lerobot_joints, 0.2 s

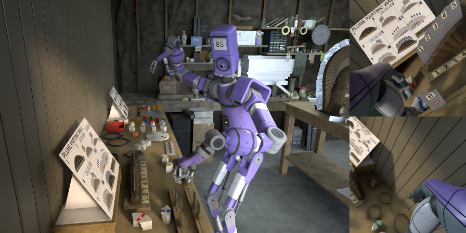R joints 130 80 -48 110 -84 114 -149, 333 -371 542, 1 1 -100, 100 0 1, 96, tips 15 -12 123, 21 106 124, 4 106 125, -13 107 122. L joints 45 62 -19 93 69 -58 -6, 536 381 174, 9 -3 -100, -95 29 -9, 20, tips 15 -29 124, 23 -65 125, 6 -64 125, -10 -40 66. Torso joints 481. Base. Camera 986 1230 737, -41 -87 -28, -90 43 1
{"right_j1.pos": 129.7, "right_j2.pos": 79.9, "right_j3.pos": -48.3, "right_j4.pos": 110.5, "right_j5.pos": -83.6, "right_j6.pos": 114.1, "right_j7.pos": -148.9, "right_grip.pos": 100, "right_thumb_x.pos": 15.0, "right_thumb_y.pos": -12.1, "right_thumb_z.pos": 123.1, "right_index_x.pos": 21.1, "right_index_y.pos": 105.7, "right_index_z.pos": 124.2, "right_middle_x.pos": 3.9, "right_middle_y.pos": 106.3, "right_middle_z.pos": 125.3, "right_ring_x.pos": -12.5, "right_ring_y.pos": 106.7, "right_ring_z.pos": 121.6, "left_j1.pos": 45.1, "left_j2.pos": 61.5, "left_j3.pos": -18.8, "left_j4.pos": 92.9, "left_j5.pos": 68.9, "left_j6.pos": -58.0, "left_j7.pos": -6.1, "left_grip.pos": 21, "left_thumb_x.pos": 14.7, "left_thumb_y.pos": -29.1, "left_thumb_z.pos": 124.0, "left_index_x.pos": 23.3, "left_index_y.pos": -64.8, "left_index_z.pos": 125.1, "left_middle_x.pos": 6.3, "left_middle_y.pos": -64.2, "left_middle_z.pos": 124.6, "left_ring_x.pos": -9.9, "left_ring_y.pos": -40.0, "left_ring_z.pos": 65.8, "t1.pos": 481.0, "forward.pos": 0.0, "left.pos": 0.0, "turn_left.pos": 0.0}

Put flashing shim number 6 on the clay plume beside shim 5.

{"right_j1.pos": 129.7, "right_j2.pos": 79.9, "right_j3.pos": -48.4, "right_j4.pos": 110.5, "right_j5.pos": -83.6, "right_j6.pos": 114.1, "right_j7.pos": -148.9, "right_grip.pos": 100, "right_thumb_x.pos": 14.9, "right_thumb_y.pos": -12.0, "right_thumb_z.pos": 123.1, "right_index_x.pos": 21.1, "right_index_y.pos": 105.6, "right_index_z.pos": 124.3, "right_middle_x.pos": 3.9, "right_middle_y.pos": 106.3, "right_middle_z.pos": 125.3, "right_ring_x.pos": -12.6, "right_ring_y.pos": 106.7, "right_ring_z.pos": 121.6, "left_j1.pos": 39.6, "left_j2.pos": 64.7, "left_j3.pos": -15.6, "left_j4.pos": 88.3, "left_j5.pos": 75.8, "left_j6.pos": -54.2, "left_j7.pos": -14.5, "left_grip.pos": 21, "left_thumb_x.pos": 14.7, "left_thumb_y.pos": -29.0, "left_thumb_z.pos": 124.0, "left_index_x.pos": 23.3, "left_index_y.pos": -64.9, "left_index_z.pos": 125.1, "left_middle_x.pos": 6.3, "left_middle_y.pos": -63.9, "left_middle_z.pos": 124.7, "left_ring_x.pos": -9.9, "left_ring_y.pos": -39.9, "left_ring_z.pos": 65.8, "t1.pos": 481.0, "forward.pos": 0.0, "left.pos": 0.0, "turn_left.pos": 0.0}
